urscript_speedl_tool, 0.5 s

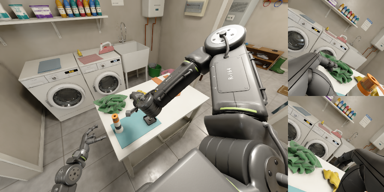R -54 412 374, -19 94 28, -32 -33 89, 70, tips 12 -2 105, 20 81 106, 5 80 105, -9 34 55, -18 32 50. L -243 525 270, 68 21 70, 71 -1 -70, 79, tips 13 7 104, 20 -85 106, 5 -85 105, -8 -34 55, -18 -33 49. Base. Head -33 43. Camera 663, 0 69 73, 100 0 0

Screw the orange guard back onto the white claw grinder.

speedl(in_tool([0.000, 0.000, -0.001, 0.00, 0.00, -0.01]), a=5) # right
rq_move(31) # right
set_thumb([0.000, 0.000, 0.000]) # right
set_index([0.000, 0.000, 0.000]) # right
set_middle([0.000, 0.000, 0.000]) # right
set_ring([0.000, 0.000, 0.000]) # right
set_little([0.000, 0.000, 0.000]) # right
speedl(in_tool([0.029, 0.012, -0.053, 0.00, 0.00, 0.00]), a=5) # left
rq_move(4) # left
set_thumb([0.000, 0.000, 0.000]) # left
set_index([0.000, 0.000, 0.000]) # left
set_middle([0.000, 0.000, 0.000]) # left
set_ring([0.000, 0.000, 0.000]) # left
set_little([0.000, 0.000, 0.002]) # left
set_base([0.000, 0.000, 0.000])
set_head([0.00, 0.00])
